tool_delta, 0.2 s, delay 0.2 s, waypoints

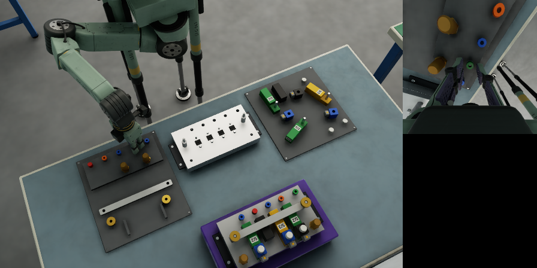R -249 1111 517, 0 100 0, -76 0 65, 28. Base. Camera 1149, -2 90 44, 100 2 0

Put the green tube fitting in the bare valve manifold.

R500500500500500499472 B500500500
